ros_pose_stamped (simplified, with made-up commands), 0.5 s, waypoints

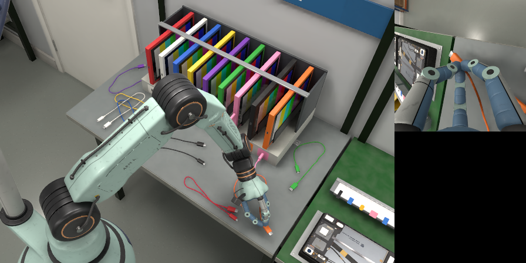R 368 -352 52, -30 -67 -68, 28 62 -73, 0, tips 0 -5 147, 8 4 147, -8 4 147. Base. Camera -185 -526 1205, 48 38 -79, 61 -79 -1
pose: {position: {x: 0.3679, y: -0.3516, z: 0.0515}, orientation: {x: -0.192, y: -0.897, z: 0.390, w: 0.083}}
gripper: {position: 0.0000}
thumb: {thumb_x: 0.0000, thumb_y: -0.0054, thumb_z: 0.1470}
index: {index_x: 0.0077, index_y: 0.0038, index_z: 0.1474}
middle: {middle_x: -0.0077, middle_y: 0.0041, middle_z: 0.1472}
base: {forward: 0.0000, left: 0.0000, turn_left: 0.000}

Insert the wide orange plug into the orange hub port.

pose: {position: {x: 0.3648, y: -0.3449, z: 0.0654}, orientation: {x: -0.093, y: -0.894, z: 0.428, w: 0.096}}
thumb: {thumb_x: 0.0000, thumb_y: 0.0018, thumb_z: 0.1434}
index: {index_x: -0.0005, index_y: -0.0006, index_z: 0.1426}
middle: {middle_x: 0.0019, middle_y: -0.0010, middle_z: 0.1420}
base: {forward: 0.0000, left: -0.0003, turn_left: 0.000}
